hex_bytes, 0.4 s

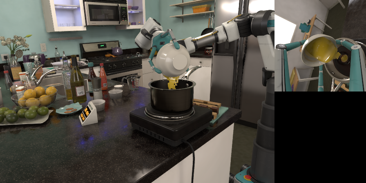R 126 103 703, 20 43 -88, -9 90 42, 107, tips 0 -59 198, 50 31 199, -52 34 199. Base. Camera 371, -2 28 96, 100 5 0

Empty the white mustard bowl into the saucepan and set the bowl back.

8067FA8366D77FF806790800800800800800800800800800800800800
